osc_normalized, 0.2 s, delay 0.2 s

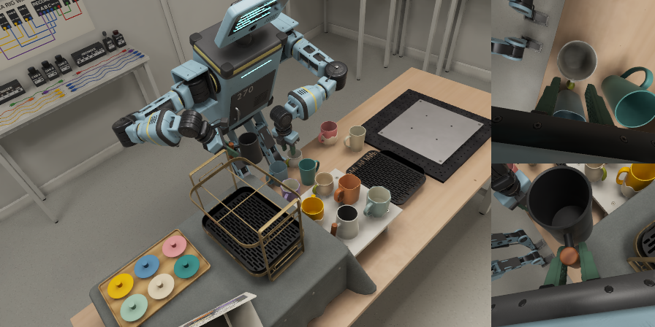R 402 -344 354, 24 51 -83, 91 -42 0, 18. L 357 -47 119, -2 11 -99, 99 12 0, 39. Base. Camera 1270 -823 1237, -62 37 -69, 63 76 -16

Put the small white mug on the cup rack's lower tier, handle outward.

[0.000, 0.000, 0.000, 0.000, 0.000, 0.000, 1.00, 0.004, -0.019, -0.150, 0.000, 0.000, 0.000, 0.30, 0.000, 0.000, 0.000]
